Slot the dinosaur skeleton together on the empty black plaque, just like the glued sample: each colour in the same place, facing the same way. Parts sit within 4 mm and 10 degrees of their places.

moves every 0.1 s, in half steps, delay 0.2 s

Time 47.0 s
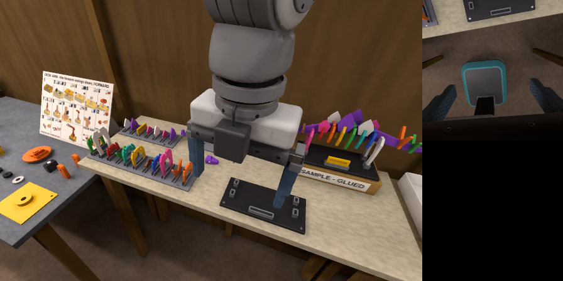C537 R510557299501600501589500455110e451456239

hold
B504500501
B512500505
B523500510
B533501517
B540501522
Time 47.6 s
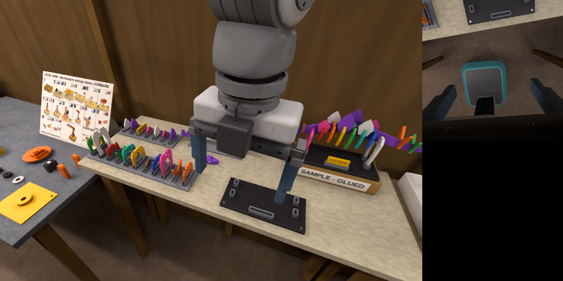C537 R511557302501600501589500455110e452456241

B543501524
R500500500 B541501525
B535501523
B526502519
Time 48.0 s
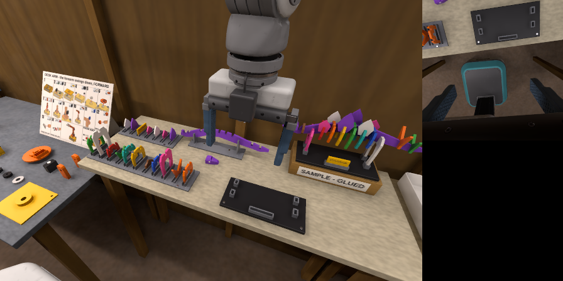C537 R515557323501600501591500459110e460456260

B515502512
hold
hold
hold
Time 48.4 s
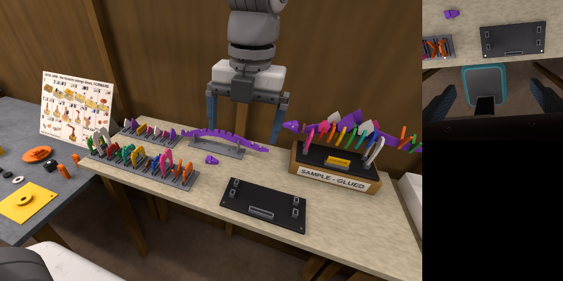C537 R516557332500600501593500462110e463456267

hold
R486504510500500500460 B500500500
R468510520500500500460
R449526536500500500460
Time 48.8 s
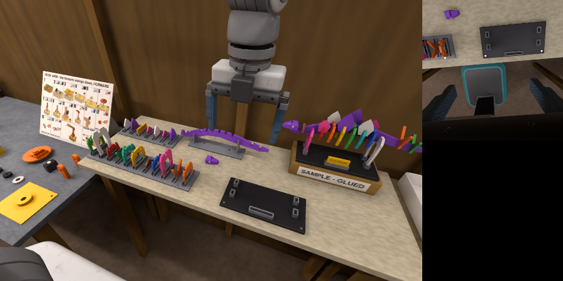C537 R515558332500600501593500462108e463456267

R435540546500500500460
R424548551500500500460
R421550554500500500460
R421550554499500502460
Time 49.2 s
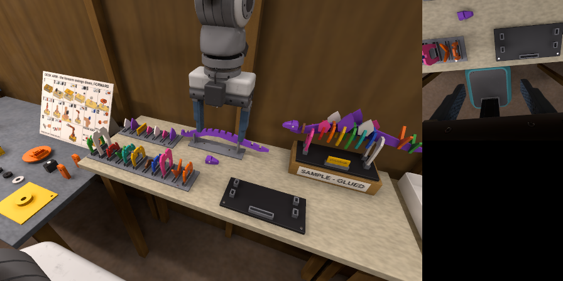C537 R501565341501600500593499462072e463457272

R422550555499500502460
R422550555502500501468
R422550555
R423550553
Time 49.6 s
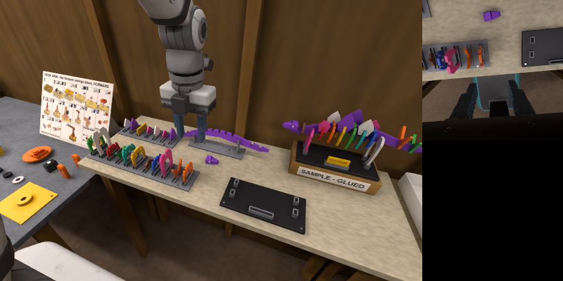C537 R484576353501600499593499462036e463459283

R427552551
R445550538
R466542523
R486528510
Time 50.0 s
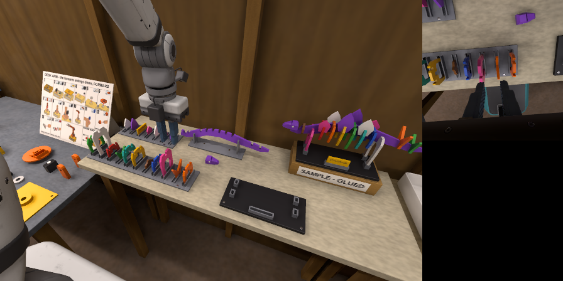C537 R471586362500600500593499462022e460462293

R495514504
R500504500500500500500
hold
hold
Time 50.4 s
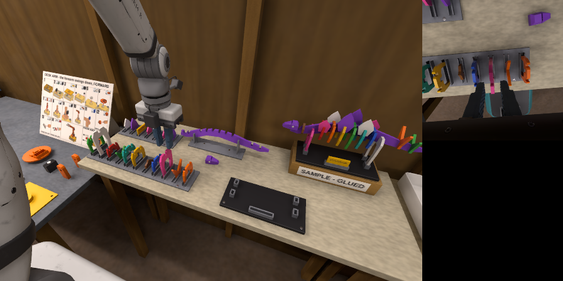C537 R468591364500600500593500462022e460465300

R498512499
R497528498502500501500
R495538497
R497538498
R499538497
